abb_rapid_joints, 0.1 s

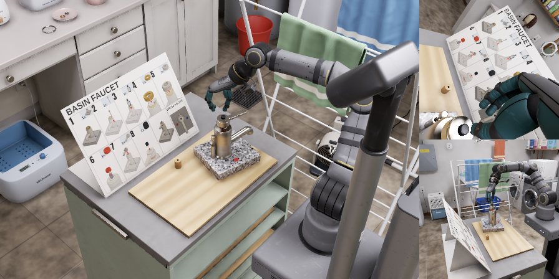R joints 85 43 96 96 -29 54 -23, 499 -55 225, 0 0 -100, 85 53 0, 20, tips 13 23 105, 20 56 105, 5 56 105. Torso joints 535. Base. Camera -319 912 1212, 50 -56 -66, -75 -66 0
MoveAbsJ [85.4,42.7,95.9,96.4,-28.6,54.4,-23.1], vmax, fine, tool0;
g_MoveTo 20.3;
Set_thumb [12.8,23.0,105.0];
Set_index [19.8,55.9,105.3];
Set_middle [5.3,55.9,105.4];
Set_torso [535.4];
Set_base [0.0,0.0,0.0];

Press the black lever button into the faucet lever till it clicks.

MoveAbsJ [96.3,41.7,106.3,98.7,-25.6,59.4,-23.5], vmax, fine, tool0;
g_MoveTo 43.2;
Set_thumb [12.8,11.5,105.0];
Set_index [19.8,67.9,105.3];
Set_middle [5.3,67.9,105.4];
Set_base [-0.1,-0.1,0.0];
